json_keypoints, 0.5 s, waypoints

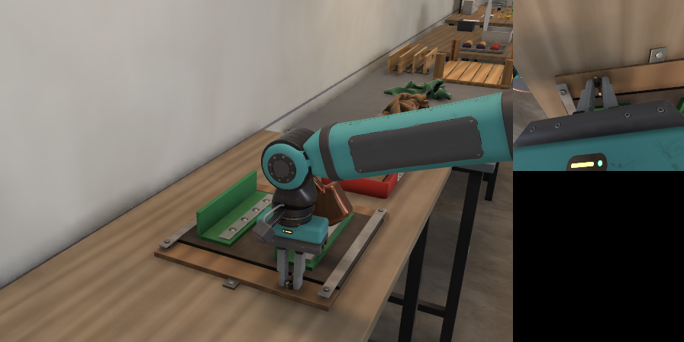R 531 33 868, -1 0 -100, 98 19 -1, 15. Camera 149 714 1402, 51 -76 -39, -83 -56 1
{"arm": {"points": [531.9, 33.3, 987.5, 514.1, 29.7, 867.7, 548.2, 36.4, 867.4]}}

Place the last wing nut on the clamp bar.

{"arm": {"points": [540.1, 2.8, 1037.5, 529.8, 0.6, 917.6, 549.4, 4.5, 917.5]}}
